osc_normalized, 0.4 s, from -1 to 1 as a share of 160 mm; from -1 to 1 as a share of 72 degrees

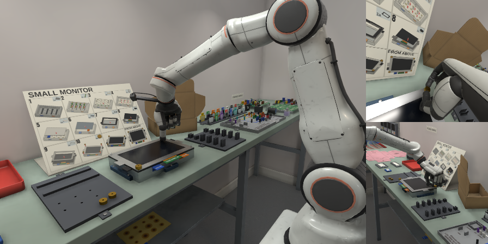R 680 -54 40, 4 -3 -100, 70 -71 5, 4, tips 24 48 154, 26 83 157, 9 64 89, -15 61 79, -31 59 72. Base. Camera 11 531 339, 66 -70 -25, -73 -68 -2

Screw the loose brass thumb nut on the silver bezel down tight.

[-0.004, 0.009, 0.001, -0.001, -0.003, -0.516, 1.00, 0.000, 0.000, 0.000, 0.000, 0.000, 0.000, 0.000, 0.000, 0.000, 0.000, 0.000, 0.000, 0.000, 0.000, 0.000, 0.000, 0.000, 0.000]
